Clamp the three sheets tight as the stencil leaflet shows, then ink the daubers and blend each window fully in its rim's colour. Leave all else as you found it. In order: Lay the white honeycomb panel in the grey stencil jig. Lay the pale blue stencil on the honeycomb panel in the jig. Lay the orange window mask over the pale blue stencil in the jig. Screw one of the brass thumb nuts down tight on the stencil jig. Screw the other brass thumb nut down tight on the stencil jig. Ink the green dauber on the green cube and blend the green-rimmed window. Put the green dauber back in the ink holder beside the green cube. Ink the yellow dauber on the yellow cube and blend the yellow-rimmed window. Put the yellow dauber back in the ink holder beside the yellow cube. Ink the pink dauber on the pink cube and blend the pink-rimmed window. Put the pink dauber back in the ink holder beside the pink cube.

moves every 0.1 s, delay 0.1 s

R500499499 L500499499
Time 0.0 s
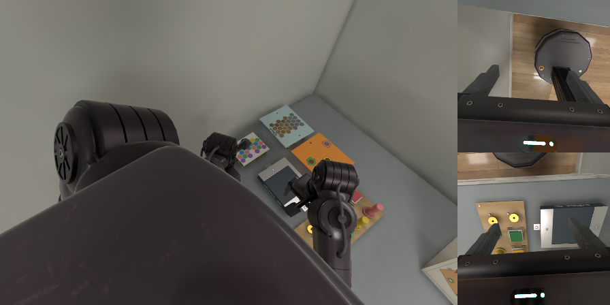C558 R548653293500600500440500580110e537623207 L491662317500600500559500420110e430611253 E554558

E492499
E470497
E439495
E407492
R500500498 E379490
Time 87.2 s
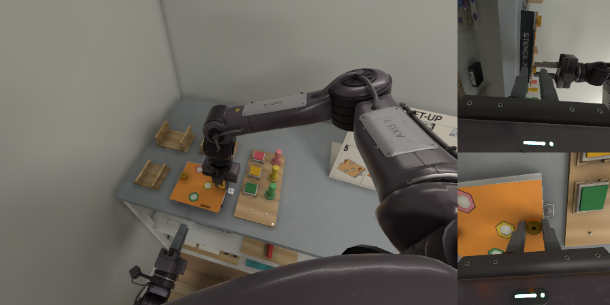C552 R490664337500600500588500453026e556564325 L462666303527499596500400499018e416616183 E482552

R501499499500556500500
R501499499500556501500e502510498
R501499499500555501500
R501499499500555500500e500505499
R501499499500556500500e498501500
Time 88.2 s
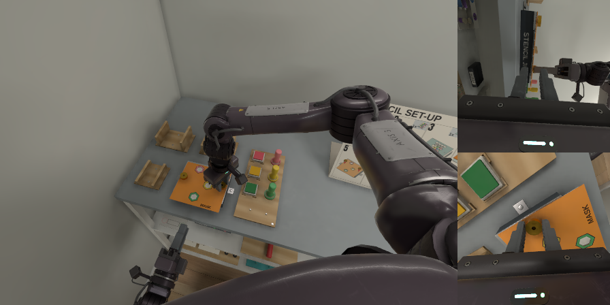C552 R490664337500600500429500430026e557569324 L461666303527499596500400499018e416616184 E482552

R501500499
hold
hold
R501500499500499500517
hold
hold
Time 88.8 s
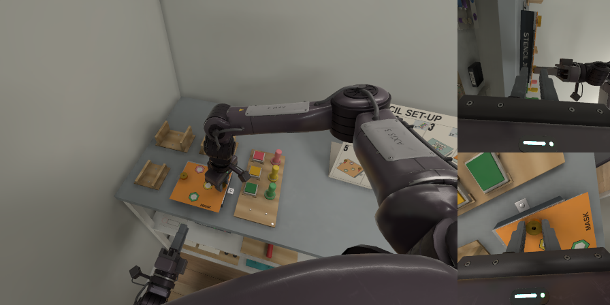C552 R490664337500600500443500418025e557569324 L461666303527499596500400499018e416616184 E482552

hold
hold
R500499499
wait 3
R500494499500493500500
R500487499500484500500
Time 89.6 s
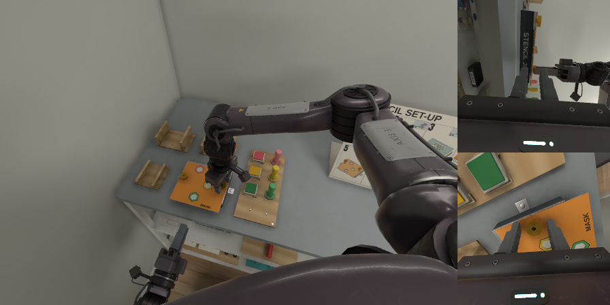C552 R490664337500600500444500417042e557568324 L461666303527499596500400499018e416616184 E482552

R501477499501472500500e500478504
R504471499500462500497e503469504
R512473498500456500500e509471502
R523479496500453500500
R535487496500452500500
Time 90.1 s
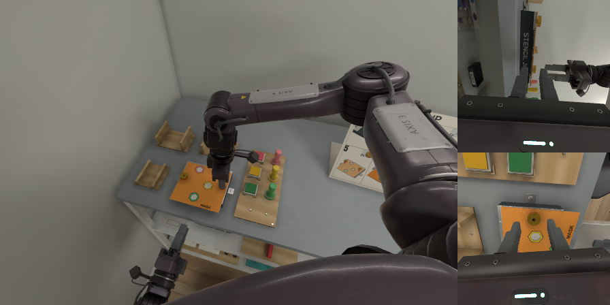C552 R493652337500600500506500400042e563555325 L462666303527499596500400499018e416616184 E482552

R544493495500453500500
R548496494500452500500
R547495494500452499500
R546495494500453499500e536487482
R544497494500454500500
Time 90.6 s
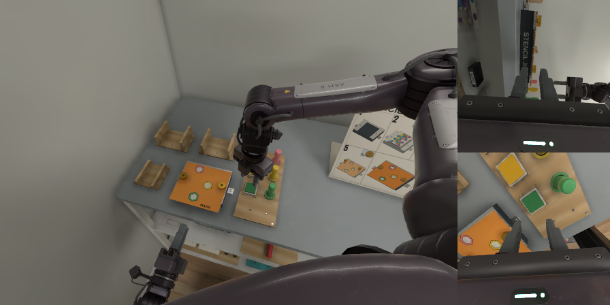C552 R517648334500600500582500443039e584549316 L461666303527499596500400499018e415615184 E482552

R536502495500457500500
R526507496500463499500
R514508499500473499500
R505508500500483500500
R500504499500492500500
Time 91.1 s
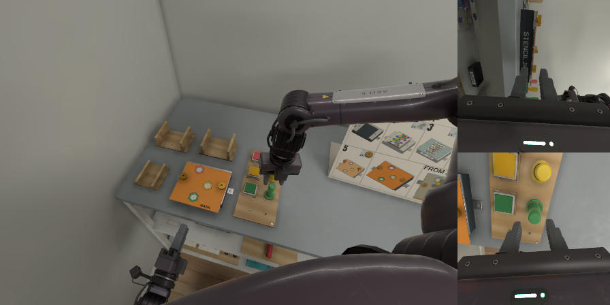C552 R532652333500600500600500505039e593549310 L461667303527499596500400499018e415616184 E482552

hold
R499499498
hold
hold
hold
R499500499
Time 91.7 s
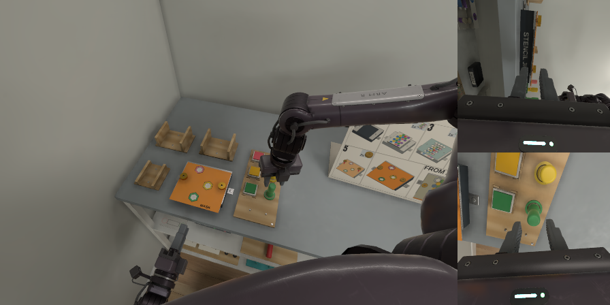C552 R532652333500600500600500510039e593550311 L461667303527499596500400499018e415616184 E482552

hold
R499499499
hold
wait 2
R500506499
R500513499
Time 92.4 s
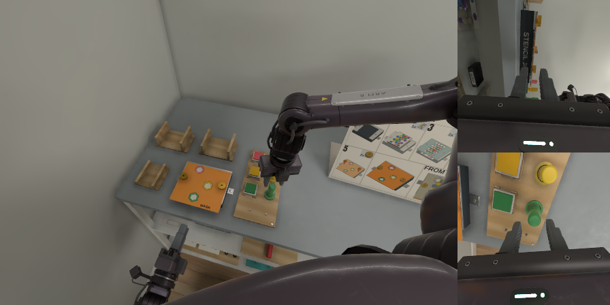C552 R531653333500600500600500509039e593550311 L461667303527499596500400499018e415616184 E482552

R500522499
R500527500500500500478
R500522499
R500513499e495503504
R500506499
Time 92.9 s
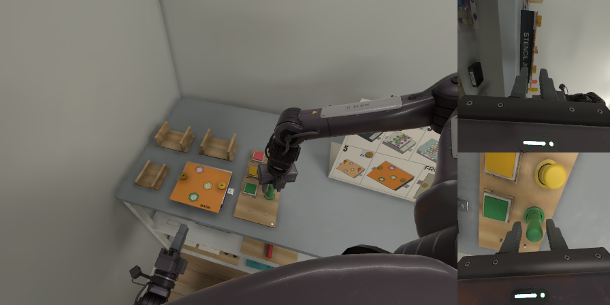C552 R531665333500600500600500510038e590554313 L461667303527499596500400499018e415616184 E482552

hold
hold
hold
R500499499501500500492
hold
R500499498500500500500
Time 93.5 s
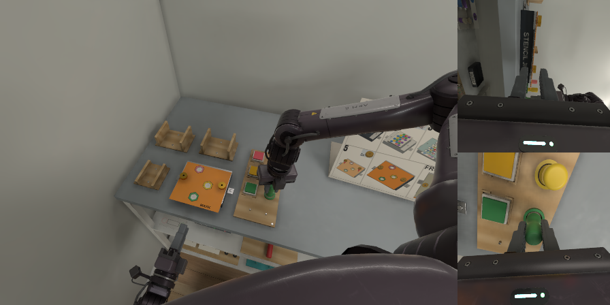C552 R532665333500600501600500510022e590554313 L461666303527499596500400499018e415616184 E482552

hold
hold
R500490499
R498482500500499500500
R491481502500491500500
R484484503500481500500
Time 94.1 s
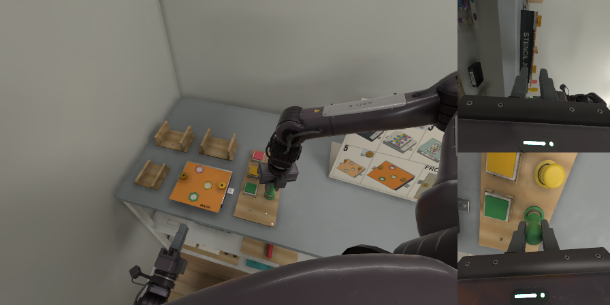C552 R531660334500600500599500512022e590551313 L461666303527499596500400499018e415616184 E482552

R472491506500467500500
R464497508500459499500e462493521
R468503507500464499500e464496518
R478507505500475500500e476498511
R490509501500487501500e488504505
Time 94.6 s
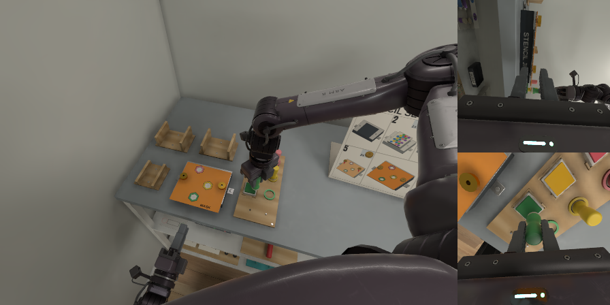C552 R517658337501600500575500566022e575549321 L462667303527499596500400499018e416616184 E482552

R498508499e496504502
hold
R501503499
hold
hold
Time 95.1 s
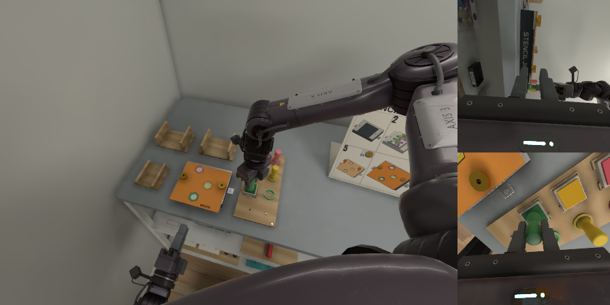C552 R514661338500600500570500571022e574550322 L461667303527499596500400499018e415616184 E482552

R501495499501497500500
R500488499501492500500
R496480498500489500500
R489477496500487500500
R474484493500488500500
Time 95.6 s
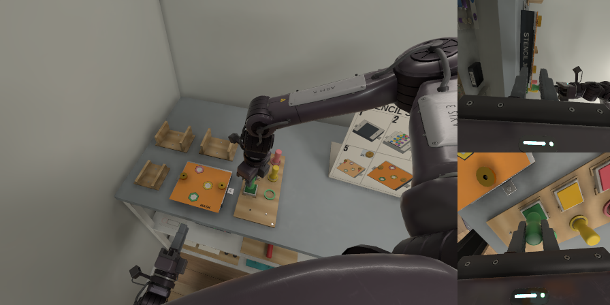C552 R513655337500600500560500580022e574546321 L461667303527499596500400499018e415616184 E482552

R459493491500489500500
R450499489500489499500
R446500488500489500500
R446499488500489500500e448500505
R448499487500489500500
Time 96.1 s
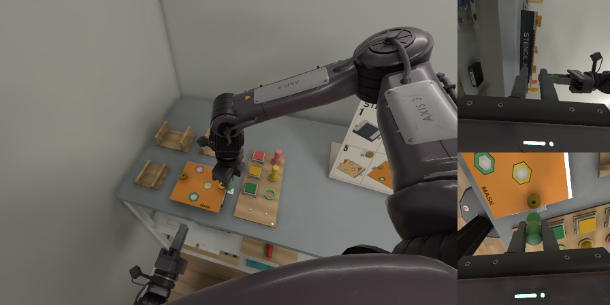C552 R489652332500600500542500591022e550546326 L461667303527499596500400499018e416616184 E482552

R451499488500490501500
R456500490500491501500
R469507493501493501500
R482513496501496500500
R493515498500498500500
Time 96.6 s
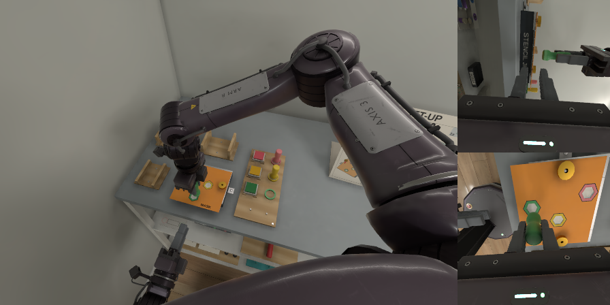C552 R467654328500600500526499597022e531549324 L462666303527499596500400499018e416615184 E482552

R499512499
R500507499
R498501498
R500501497
R503501496
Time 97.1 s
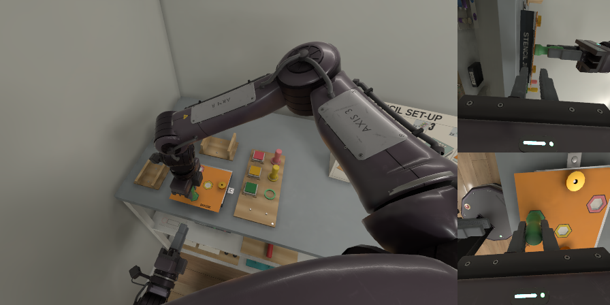C552 R464658327500600500525500597022e528551324 L461666303527499596500400499018e415615184 E482552

R506501498
R507501500
R506501503
R503501505
R500501504
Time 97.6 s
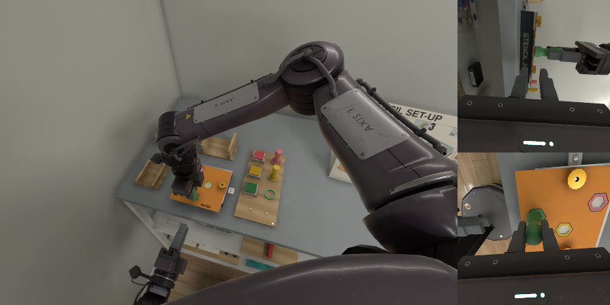C552 R466658328500600500525500597022e530551324 L462666303527499596500400499018e416615184 E482552

R497500502
R497501498
R498501496
R501501494
R504501494
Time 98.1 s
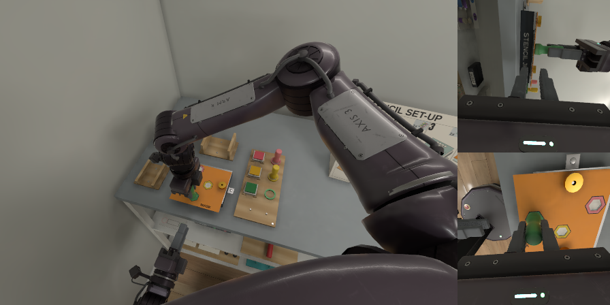C552 R464658328500600501525499597022e528551324 L461666303527499596500400499018e416615184 E482552

R506501497
R507501500
R506501503
R503501505
R500501504
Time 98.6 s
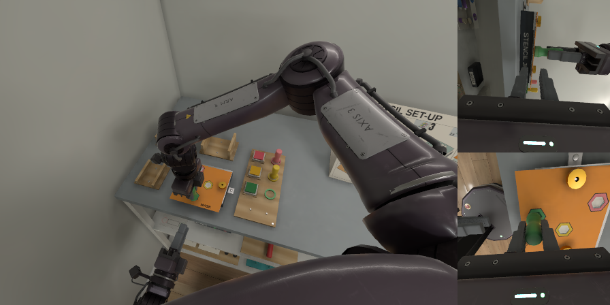C552 R466658328500600500525500597022e530551324 L462666303527499596500400499018e416615184 E482552

R497500501
R497501498
R498501496
R501501494
R504501494
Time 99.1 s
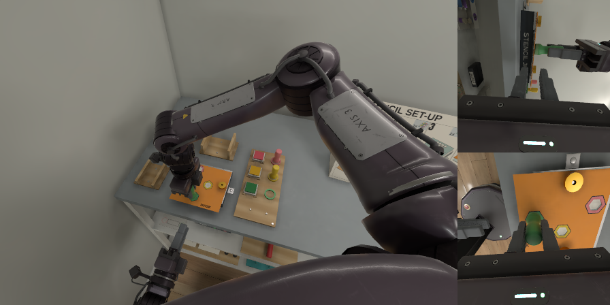C552 R464658328500600501525499597022e528551324 L461666303527499596500400499018e416615184 E482552

R506501497
R507501500
R506501503
R503501505
R500501505
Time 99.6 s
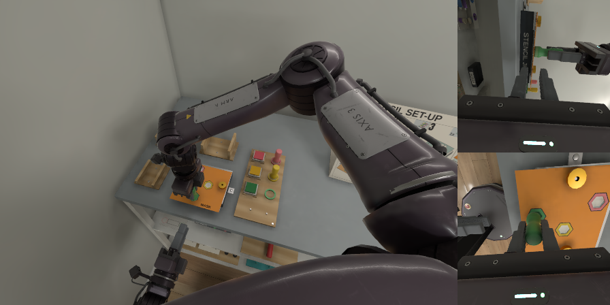C552 R466658328500600500525500597022e530551324 L462666303527499596500400499018e416615184 E482552

R497500502
R496500498
R498501495
R501501496
R504501498
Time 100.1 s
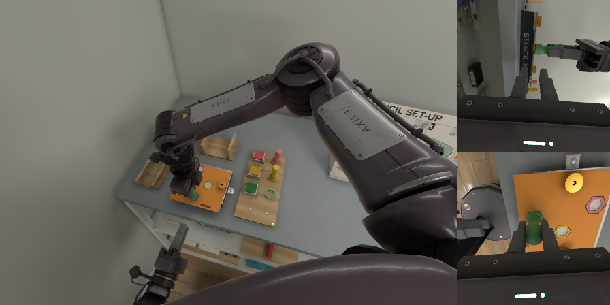C552 R464658328500600501525499597022e529551324 L462666303527499596500400499018e416615184 E482552

R505501499
hold
hold
hold
R503495499500508500500
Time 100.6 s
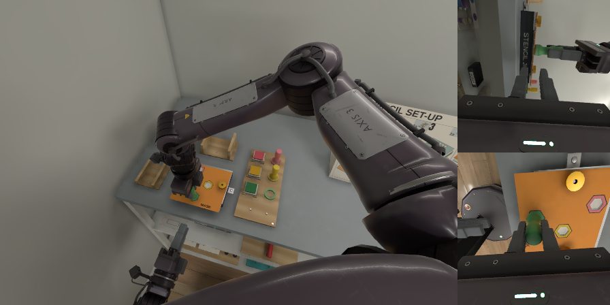C552 R465658328500600500525500597022e530551324 L462666303527499596500400499018e416615184 E482552

R504489499500516500500
R507484500500523500500
R515484501500526500500
R530490501500524500500
R544497503500521500500e540498504
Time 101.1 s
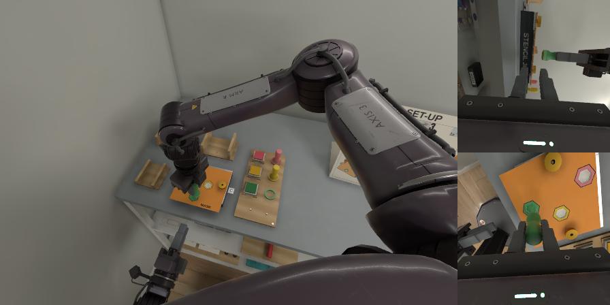C552 R472652328500600500561500579022e539550326 L462666303527499596500400499018e416615184 E482552

R552501504500520500500e547498502
R554502504500520500500e548501498
R554503503500521500500e551500495
R554501504500521500500
R554501504500521500500
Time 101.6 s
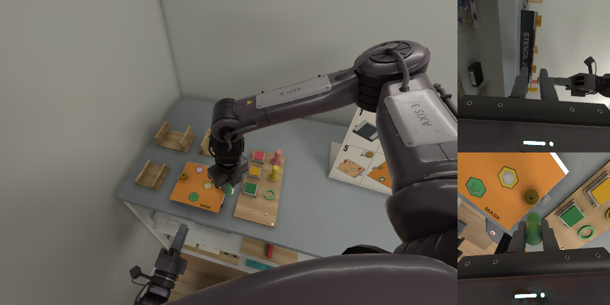C552 R501654331500600501587500550022e566551324 L461667303527499596500400499018e416616184 E482552

R554502503500521500500
R552502503500520500500
R549503504500519499500
R540507503500516499500
R530512501500511500500
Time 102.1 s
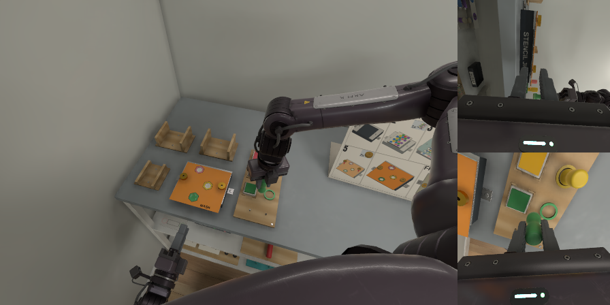C552 R527656333500600500599500515022e589553313 L461667303527499596500400499018e415616184 E482552

R516518501500506500500
R505522500
R500517499
R499510499
R499504499
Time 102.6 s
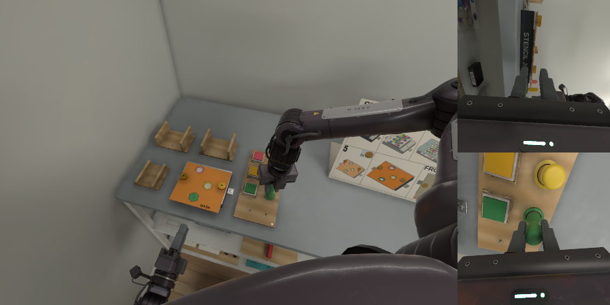C552 R532665333500600500600500510022e591556312 L461667303527499596500400499018e416616184 E482552

hold
hold
hold
R500499499500500500518
hold
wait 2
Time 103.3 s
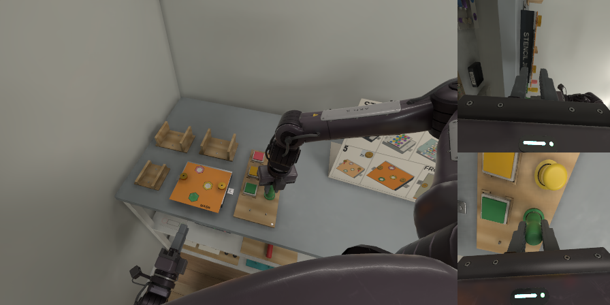C552 R532665333500600500600500510022e591557312 L461667303527499596500400499018e415616184 E482552

hold
hold
hold
hold
R500491499500498500500e499493501
R500481499500496500500
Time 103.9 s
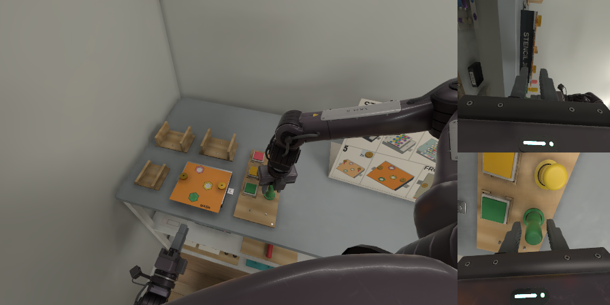C552 R532665333500600500599500510040e591555312 L461667303527499596500400499018e415616184 E482552

R500471500500492500500
R501466504500488500500
R504471518500484500500
R508482530500482499500
R509492536500480499500
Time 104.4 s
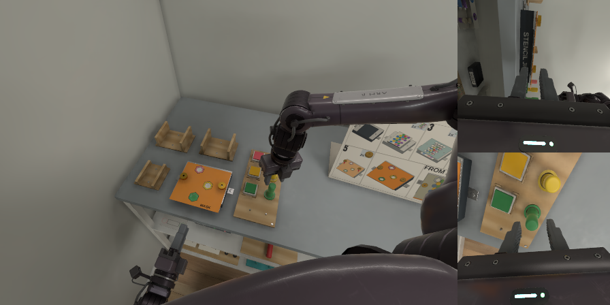C552 R533650339500600500595500531040e593549311 L461667304527499596500400499018e415616184 E482552

R509499533500480500500
R506505521500484500500
R503508508500488500500
R501506501501494500500
hold
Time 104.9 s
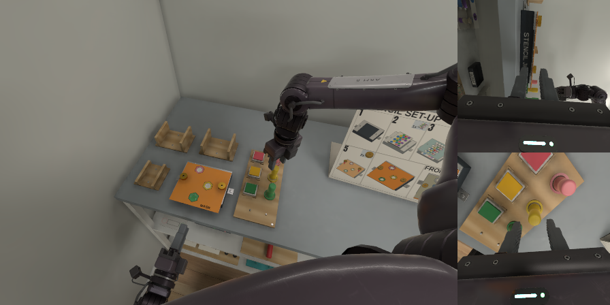C552 R537652351500600500582500558040e590549313 L461667303527499596500400499018e415616184 E482552

hold
hold
R499505499
R499513499
R500522499e490506506
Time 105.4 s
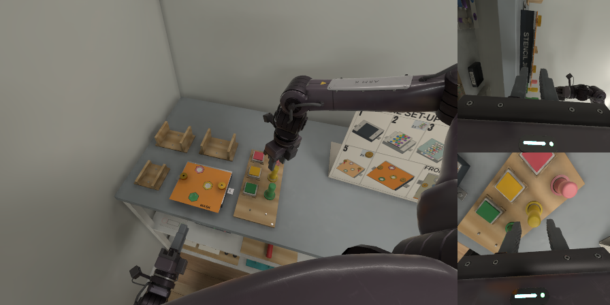C552 R536654351500600500582500558040e589550313 L461667303527499596500400499018e415616184 E482552

R500526499500500500476
R500522499
R500514499
R500505499
R500501498
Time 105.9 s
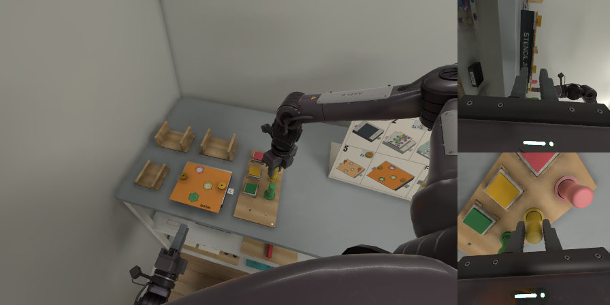C552 R537665352500600500582500558023e586553315 L461667303527499596500400499018e415616184 E482552

hold
R500501498500500500492
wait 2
R500493498
R499485498500499500500
R493480501500498500500
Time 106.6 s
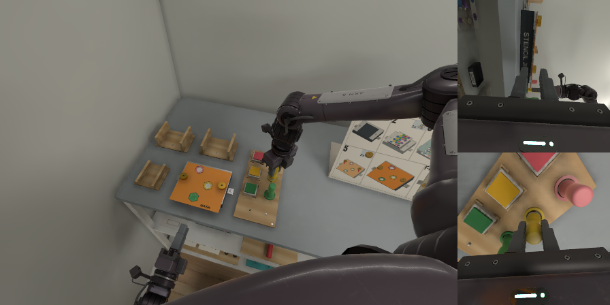C552 R536662351500600500581500558022e587552314 L461667303527499596500400499018e415616184 E482552

R485481503500496500500
R472488505500492500500
R463495508500489500500
R467503507500490499500
R477507505500493500500
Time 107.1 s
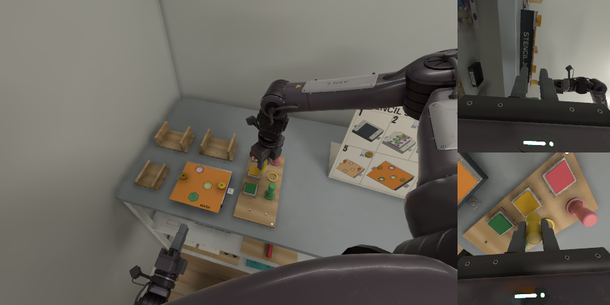C552 R523658355500600500572500569022e576551320 L461667303527499596500400499018e416616184 E482552

R490509502
R498508499
R501504498
hold
hold
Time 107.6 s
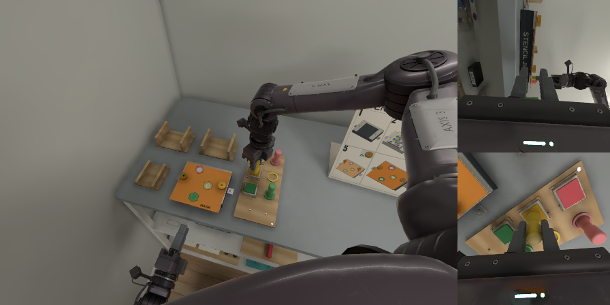C552 R519660356500600500570500571022e573553322 L461667303527499596500400499018e415616184 E482552

R501496499500498500500
R500489498500495500500
R497480497500492500500
R491476495500491500500
R478483490500492500500e487488504
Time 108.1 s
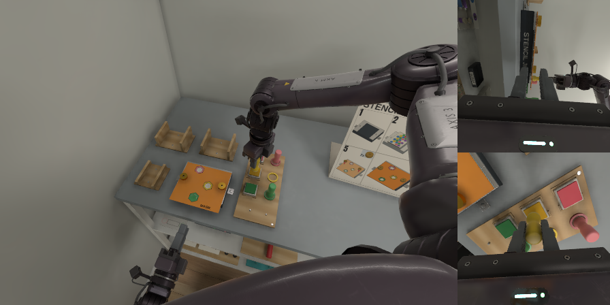C552 R518653355499600500562500578022e574549321 L461667303527499596500400499018e415616184 E482552

R465493485500493499500e475494508
R456498482500492499500
R452499481500492500500
R451499480500493500500
R452500479500493500500
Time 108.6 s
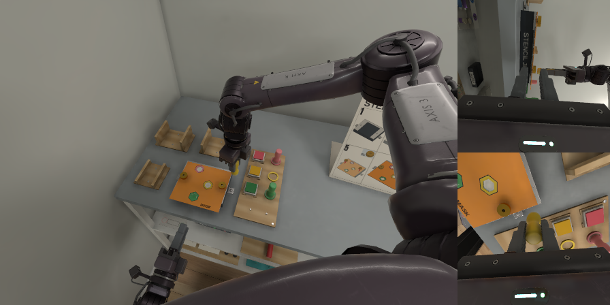C552 R495651346500600500551500586022e557547325 L461666303527499596500400499018e415615183 E482552

R456499481500493501500
R462501484500494501500
R473508489500496500500
R485514493500497500500
R494514497
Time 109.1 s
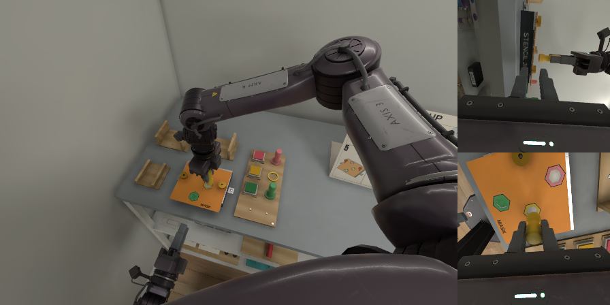C552 R477654339500600500542500591022e542551326 L462666303527499596500400499018e416615184 E482552

R500511499
R500506498
R498502497
R499500496
R503500497
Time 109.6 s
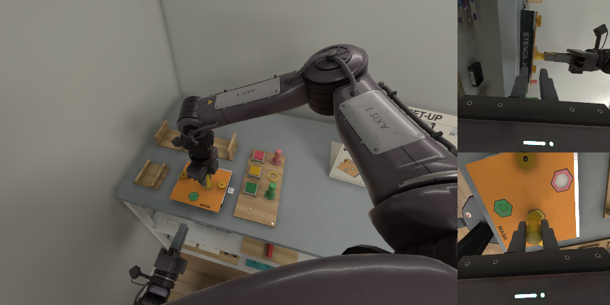C552 R476657338500600500541500591022e540553326 L461666303527499596500400499018e415615184 E482552

R505500499
R506500502
R504500504
R501500505
R497500502
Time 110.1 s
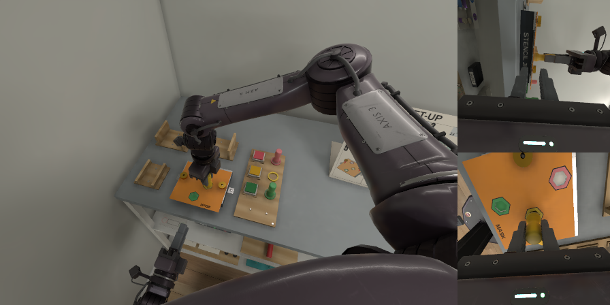C552 R477657339500600500541500591022e541553326 L461666303527499596500400499018e415615184 E482552

R495500500
R496500497
R498500494
R502500494
R505500495
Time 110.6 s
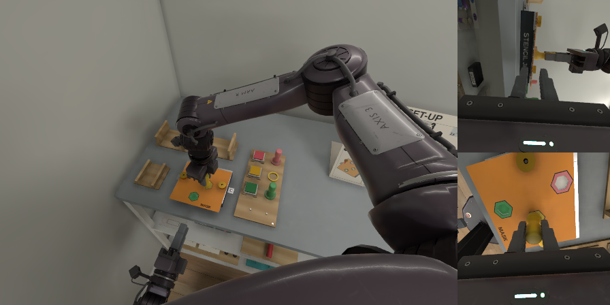C552 R476657338500600500541500591022e540553326 L462666303527499596500400499018e416615184 E482552

R506500499
R506500502
R503500504
R500500504
R497500503
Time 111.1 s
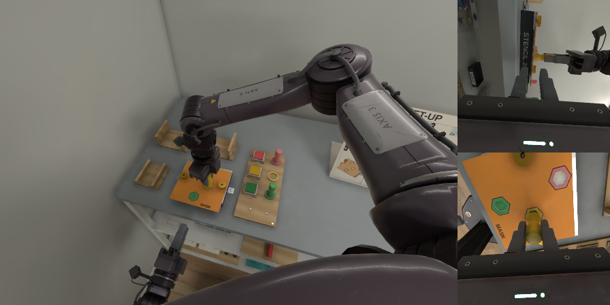C552 R477657339500600500541500591022e541553326 L461666303527499596500400499018e415615184 E482552

R495500500
R496500497
R498500494e496499501
R501500494e499498500
R504500495
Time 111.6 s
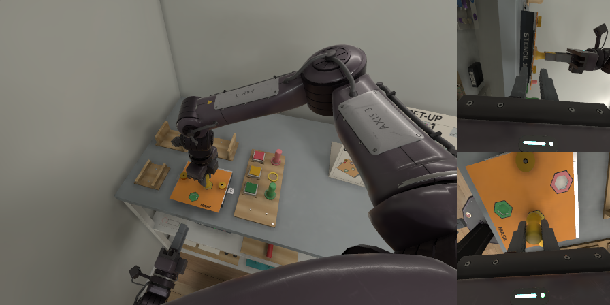C552 R476658338500600500541500591022e540553326 L461667303527499596500400499018e416616184 E482552

R507500498
R507500502
R503500504
R500500505
R497500503
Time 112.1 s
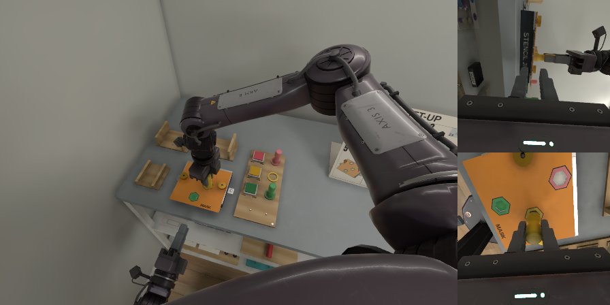C552 R477658339500600500541500591022e541553326 L461667303527499596500400499018e416616184 E482552

R495500500
R496500497
R498500495
R501500496
R504500498
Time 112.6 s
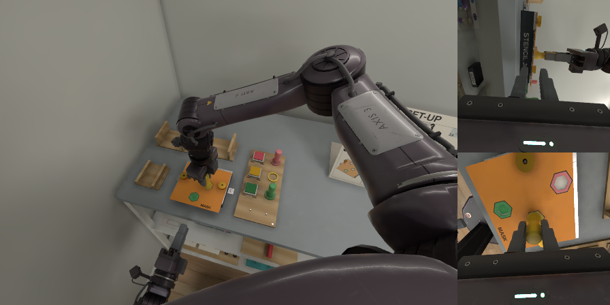C552 R476658339500600500541500591022e540553326 L462667303527499596500400499018e416616184 E482552

hold
R503500500
hold
hold
R501493500501505500500
R503486500501509500500
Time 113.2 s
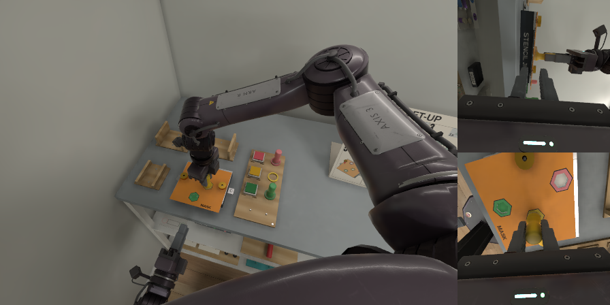C552 R477658339500600500542500591022e541553326 L462667303527499596500400499018e416616184 E482552

R511484501500511500500
R522487503499512500500
R536493507500511500500
R548498509500510500500
R554502510500510500500
